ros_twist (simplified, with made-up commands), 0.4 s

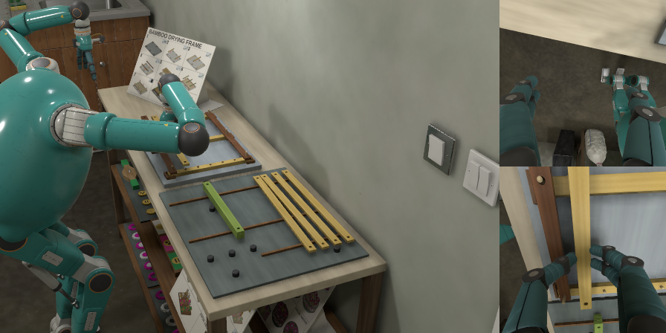R 406 -154 66, 5 4 -100, 99 -14 4, 16, tips 0 -16 145, 12 17 146, -12 17 146. L 291 404 190, 0 0 -100, 0 -100 0, 126, tips 0 75 145, 12 -74 147, -12 -74 147. Base. Camera -269 -1778 958, 45 75 -48, 86 -51 0

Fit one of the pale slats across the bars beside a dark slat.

right_twist: {linear: {x: 0.000, y: 0.000, z: -0.039}, angular: {x: 0.02, y: -0.01, z: 0.00}}
right_gripper: {position: 0.001}
right_thumb: {thumb_x: 0.000, thumb_y: 0.000, thumb_z: 0.000}
right_index: {index_x: 0.000, index_y: 0.000, index_z: 0.000}
right_middle: {middle_x: 0.000, middle_y: 0.000, middle_z: 0.000}
left_twist: {linear: {x: 0.000, y: 0.000, z: 0.000}, angular: {x: 0.00, y: 0.00, z: 0.00}}
left_gripper: {position: 0.126}
left_thumb: {thumb_x: 0.000, thumb_y: 0.000, thumb_z: 0.000}
left_index: {index_x: 0.000, index_y: 0.000, index_z: 0.000}
left_middle: {middle_x: 0.000, middle_y: 0.000, middle_z: 0.000}
cmd_vel: {linear: {x: 0.000, y: 0.000}, angular: {z: 0.000}}
